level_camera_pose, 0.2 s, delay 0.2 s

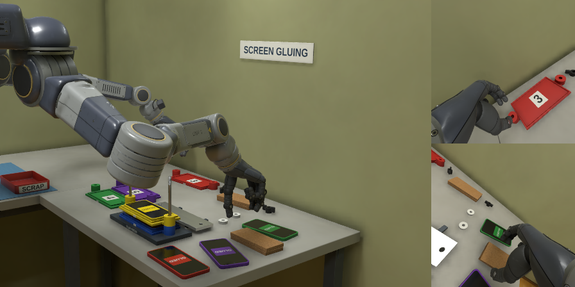R 72 418 1234, 1 100 0, 78 -1 62, 63, tips 15 7 124, 24 86 125, 7 86 125, -10 40 66, -22 39 60. L -128 416 1811, 12 98 -18, -84 0 -54, 31, tips 15 -24 124, 24 -70 125, 7 -70 125, -10 -40 66, -21 -39 60. Base. Camera 500, 0 20 98, 100 -2 0
R518605559501600500578499562063t500500500i500500500m500500500r500500500l500500500 L468604703512598482416500446031t500500500i500500500m500500500r500500500l500500500 B500500500

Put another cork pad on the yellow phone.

R526611553501600500578499562064t500499500 Ll501500499
